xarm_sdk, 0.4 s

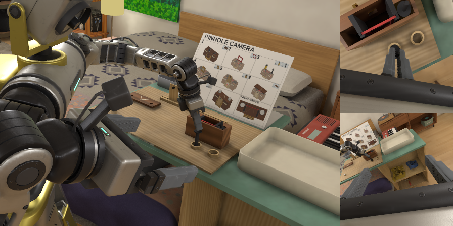R 291 -366 410, 68 66 -33, 65 -74 -15, 110. L 449 305 94, 32 7 -94, 20 -98 0, 7. Base. Camera 271 -811 684, 6 89 -44, 100 -3 9
right.set_servo_cartesian([290.9, -366.0, 410.3, -156.1, -68.5, 18.8])
right.set_gripper_position(850)
left.set_servo_cartesian([448.7, 304.7, 94.1, 179.9, -19.3, 11.7])
left.set_gripper_position(54)
base.move(0.0, 0.0, 0.0)

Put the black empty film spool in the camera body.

left.set_servo_cartesian([448.8, 306.8, 131.0, 179.8, -19.4, 12.2])
left.set_gripper_position(0)
